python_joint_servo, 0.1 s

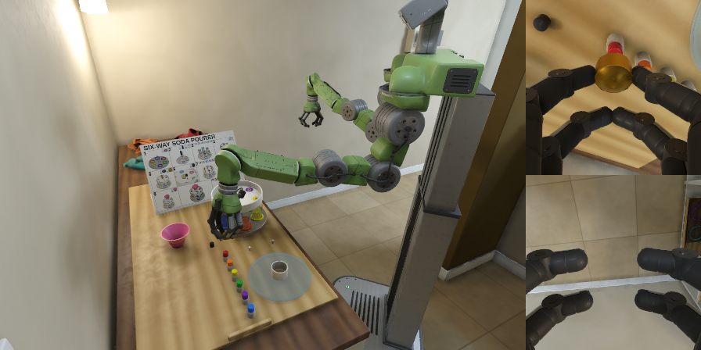R joints 34 15 83 16 117 151 42, 496 -479 193, 0 0 -100, 75 66 0, 34, tips 19 -25 130, 18 25 130, -18 24 130, -18 -25 130. L joints 28 10 78 18 31 -119 -2, 539 491 120, 6 22 -97, -98 21 -1, 24, tips 19 20 146, 18 -20 146, -18 -7 142, -18 6 142. Torso joints 732. Base. Camera 139 1122 719, 34 -82 -46, -93 -38 -1
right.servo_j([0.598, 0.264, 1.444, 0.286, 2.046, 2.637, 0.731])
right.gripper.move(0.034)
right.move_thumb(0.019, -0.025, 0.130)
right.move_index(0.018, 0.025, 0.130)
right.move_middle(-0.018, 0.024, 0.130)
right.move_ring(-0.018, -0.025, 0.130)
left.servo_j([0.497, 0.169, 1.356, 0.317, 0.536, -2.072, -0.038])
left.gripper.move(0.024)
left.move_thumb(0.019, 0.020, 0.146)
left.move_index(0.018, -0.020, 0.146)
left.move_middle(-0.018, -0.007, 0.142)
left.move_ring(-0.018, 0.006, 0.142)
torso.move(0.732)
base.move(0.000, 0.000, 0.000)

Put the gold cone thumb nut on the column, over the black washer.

right.servo_j([0.599, 0.264, 1.446, 0.284, 2.045, 2.638, 0.729])
right.move_thumb(0.019, -0.026, 0.130)
right.move_index(0.018, 0.026, 0.131)
right.move_middle(-0.018, 0.025, 0.130)
right.move_ring(-0.018, -0.025, 0.131)
left.servo_j([0.440, 0.206, 1.400, 0.257, 0.571, -2.167, 0.182])
left.gripper.move(0.009)
left.move_thumb(0.019, 0.009, 0.142)
left.move_index(0.018, -0.004, 0.140)
left.move_middle(-0.018, -0.003, 0.141)
left.move_ring(-0.018, 0.003, 0.141)
